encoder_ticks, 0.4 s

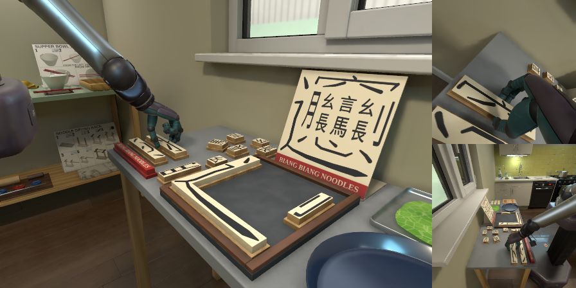R joints -72 65 -45 118 -29 -20 87, 466 199 24, 0 0 -100, 100 0 0, 32, tips 15 22 124, 24 69 126, 6 69 125, -10 40 61, -21 40 56. Torso joints 673. Base. Camera 146 -486 288, 56 75 -35, 80 -60 -1
1227,2784,1532,3386,1716,1822,3034,32,15,22,124,24,69,126,6,69,125,-10,40,61,-21,40,56,673,0,0,2048

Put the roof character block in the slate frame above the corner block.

1240,2729,1527,3403,1682,1840,3021,17,16,40,120,23,58,124,5,61,123,-10,41,58,-21,41,53,673,0,0,2048
